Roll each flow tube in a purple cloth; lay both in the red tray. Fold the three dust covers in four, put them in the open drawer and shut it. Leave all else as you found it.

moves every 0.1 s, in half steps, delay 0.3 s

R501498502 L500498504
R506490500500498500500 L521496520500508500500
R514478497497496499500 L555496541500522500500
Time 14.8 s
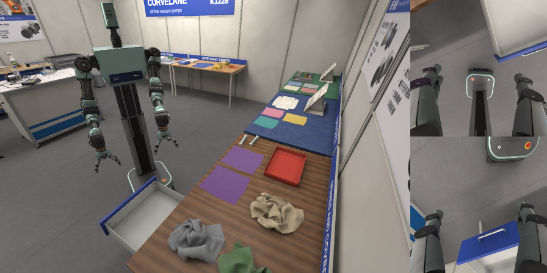C533 R326710485500600500585500553126t500425646i512574647m488574647e287638553 L428678492500600500415500447126t500575645i512426647m488426647e406605568

R521472494497494497500 L576498556500532500500
R524470495497494497500 L582496561500534500500
R523470493497496499500 L579496559500534500500
R520470492497496499500 L576496558500532500500
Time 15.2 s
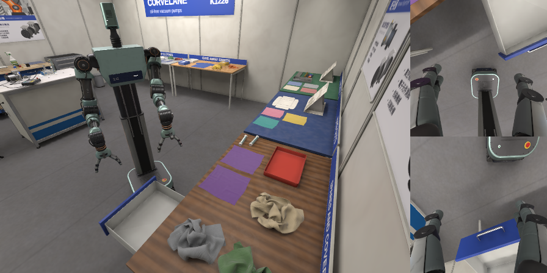C533 R328708484501600499583500555126t500425646i512574647m488574647e288638553 L436678498500600500410500456126t500575645i512426647m488426647e407609571

R522470491497494497500 L560494550500534500500
R521472494499494496500 L531488531501534497500
R520470492499494496500 L513484523502534495500
R518470491497494497500 L510482520504536494500
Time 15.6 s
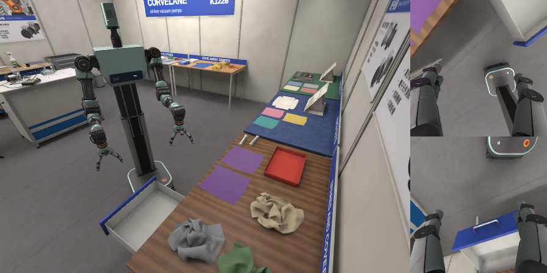C533 R334701482502600497581500558126t500425646i512574647m488574647e291638552 L453678510500600500402500481126t500575645i512426647m488426647e415616580

R519470493497494499500 L511482522505536496500
R521472494497494499500 L512482521503534497500
R523470493497494497500 L512484521502534495500
R523470493497494497500 L513484523502536495500
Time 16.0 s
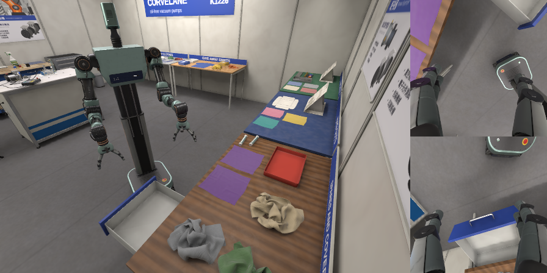C533 R338695480505600496578499562126t500425646i512574647m488574647e293637551 L457675515503600502400503508126t500575645i512426647m488426647e416619584

R520472492497496497500 L511482523503536497500
R519470493499496498500 L511482522503534497500
R520470492499494498500 L511484522504534494500
R522470491497494497500 L512484521504536494500
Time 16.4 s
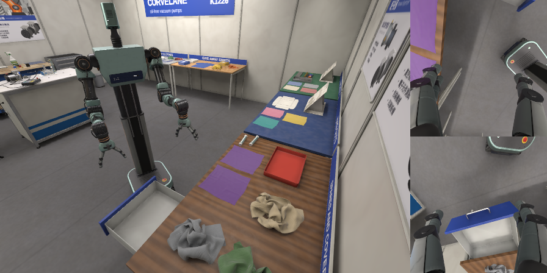C533 R343689478507600494575499566126t500425646i512574647m488574647e297637549 L460671519507600502406506535126t500575645i512426647m488426647e416621586

R521472494497494497500 L512482519503534497500
R520470492497494497500 L511482522503534497500
R519472493497494499500 L511484522503534497500
R519472493497494499500 L512484521502534495500
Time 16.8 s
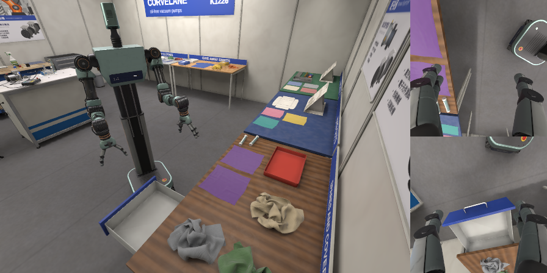C533 R348683475509599493573499569126t500425646i512574647m488574647e301636547 L463668523511599502419508559126t500575645i512426647m488426647e416623589

R521470494497496497500 L512484521502534495500
R521470494499496496500 L511484522503536497500
R520470492499494496500 L511482522503536497500
R520472492497494497500 L511482522502534495500
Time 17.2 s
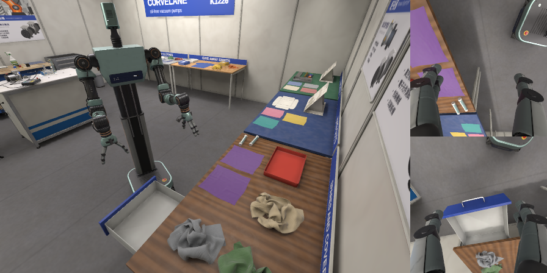C533 R353677473511599491569499572126t500425646i512574647m488574647e304635545 L466664528515599501438509578126t500575645i512426647m488426647e417625593

R522470491497494497500 L511482523502534495500
R520470492497494497500 L511482523505536496500
R519470493497494499500 L512484521505536496500
R520470492497494499500 L512484521503534497500
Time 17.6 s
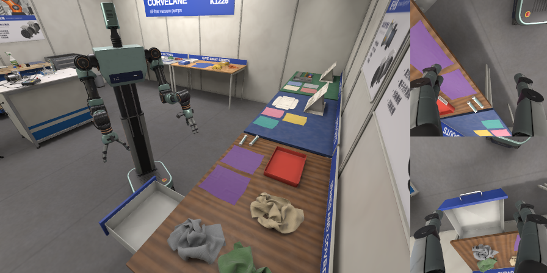C533 R358671471514599490566499575126t500425646i512574647m488574647e308634543 L469661532518598498461509592126t500575645i512426647m488426647e418627597

R520470492497494497500 L511482522502534495500
R521472494 L511484522502534495500
R521470494499494496500 L511484522503536497500
R519470493497494497500 L512482521503536497500
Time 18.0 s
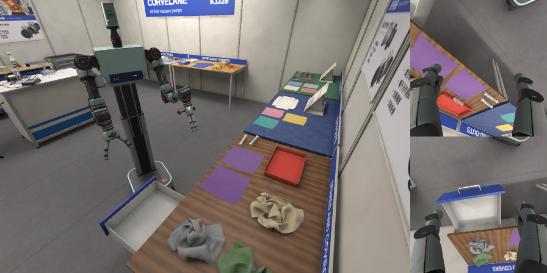C533 R363665469515598488563499578126t500425646i512574647m488574647e313632540 L472658536520598496487507599126t500575645i512426647m488426647e420629601

R519472493497494497500 L512482521502534495500
R520472492497494497500 L511484522502534495500
R520472492499494498500 L511484522503534497500
R520470492499496498500 L511482522503534497500
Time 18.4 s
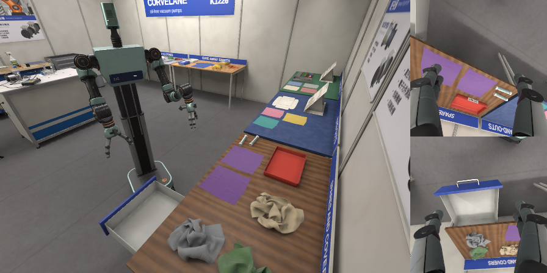C533 R367658467518598487560500580126t500425646i512574647m488574647e316630538 L475654541522597492515505599126t500575645i512426647m488426647e423630606

R520470492497496497500 L512482521503536497500
R519470493497494497500 L512484521502536495500
R513478495 L508488516503524497500
L501492508502510499500
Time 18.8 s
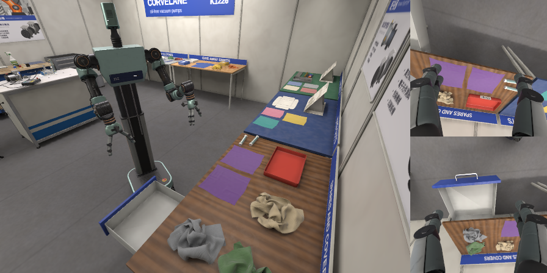C533 R373652465520597487556499583126t500425646i512574647m488574647e321627535 L477651545522597488541502591126t500575645i512426647m488426647e427630613

hold
hold
hold
hold
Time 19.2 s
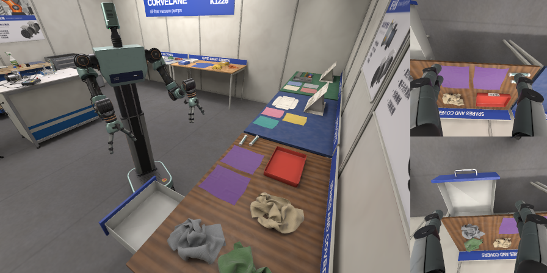C533 R375649464521597486554500584126t500425646i512574647m488574647e323625533 L479649547522597486554500584126t500575645i512426647m488426647e431629617

R497496503
L497496503
hold
R496498501
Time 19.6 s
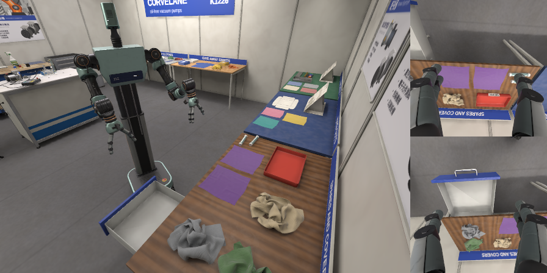C533 R375649464521597486555500584126t500425646i512574647m488574647e323625533 L479649547522597486554500584126t500575645i512426647m488426647e431629617

hold
hold
B502501501
B507505505
B514511509
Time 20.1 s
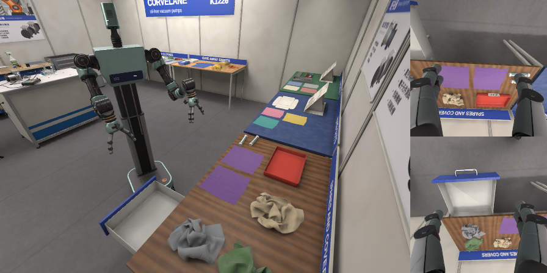C533 R375649464521597486555500584126t500425646i512574647m488574647e323625533 L479649547522597486554500584126t500575645i512426647m488426647e431629617

B522516514
B529520518
B535525523
B539530526
